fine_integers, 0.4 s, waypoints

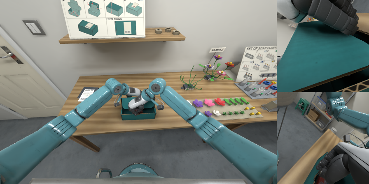R 417 14 98, -4 0 -100, -8 100 0, 0, tips 10 42 120, 21 47 125, 3 50 126. L 561 30 79, 42 7 -90, -16 99 0, 50, tips 15 -14 124, 22 -79 125, 4 -79 125. Base. Head 0 48. Camera 145 0 586, 67 0 -74, 0 -100 0
41711,1423,9761,1259,-30972,-8,0,983,4198,11976,2112,4720,12462,349,5039,12574,56133,3002,7860,-2222,26937,488,5037,1543,-1403,12440,2154,-7937,12532,444,-7943,12544,0,0,0,8,8363

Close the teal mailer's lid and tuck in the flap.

41669,1416,9554,1250,-30886,-9,0,929,4098,12018,2151,4777,12518,356,4838,12430,56023,2997,7694,-2244,26954,482,5041,1844,-1346,12449,2121,-7878,12536,447,-7947,12539,1,-2,0,-2,8335
